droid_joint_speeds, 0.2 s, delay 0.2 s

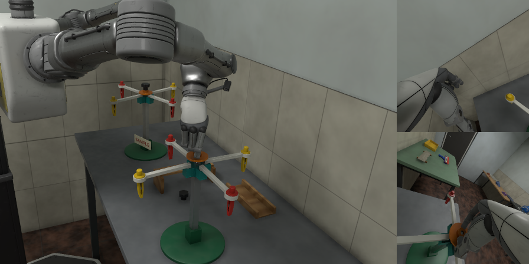R joints 79 108 -92 123 -95 104 -21, 318 -518 290, 0 1 -100, -64 -77 -1, 10, tips 16 31 122, 19 66 124, 7 48 70, -11 45 62. L joints 68 62 -44 119 62 -93 64, 659 230 432, 0 0 -100, -100 0 0, 104, tips 9 10 133, 25 -112 135, 7 -113 135, -11 -113 131. Torso joints 766. Base. Camera -200 -1175 705, 57 72 -39, 80 -60 5

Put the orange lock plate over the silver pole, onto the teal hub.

[-0.03, -0.02, -0.01, 0.00, -0.02, -0.03, 0.02, 0.91, -0.004, -0.025, 0.006, -0.004, 0.025, 0.010, 0.000, 0.000, 0.000, 0.000, 0.000, 0.000, 0.00, 0.00, 0.00, 0.00, 0.00, 0.00, 0.00, 0.00, 0.000, 0.000, 0.000, 0.000, 0.000, 0.000, 0.000, 0.000, 0.000, 0.000, 0.000, 0.000, 0.000, 0.000, 0.000, 0.00]
